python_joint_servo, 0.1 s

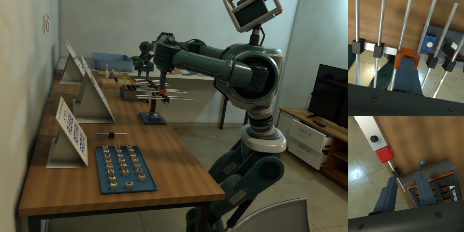R joints 97 51 -106 53 99 -85 -102, 554 -481 133, -1 -1 -100, 98 20 -1, 32. L joints 97 4 -85 90 98 -95 108, 394 -71 213, 0 -2 -100, 36 -93 2, 0. Torso joints 352. Base. Camera 249 1318 509, 5 -95 -30, -99 -9 11
right.servo_j([1.693, 0.899, -1.848, 0.921, 1.730, -1.483, -1.772])
right.gripper.move(0.032)
left.servo_j([1.699, 0.066, -1.479, 1.567, 1.703, -1.653, 1.887])
left.gripper.move(0.000)
torso.move(0.352)
base.move(0.000, 0.000, 0.000)

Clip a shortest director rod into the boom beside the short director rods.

right.servo_j([1.620, 0.962, -1.837, 0.948, 1.713, -1.412, -1.950])
left.servo_j([1.697, 0.067, -1.480, 1.567, 1.701, -1.650, 1.886])
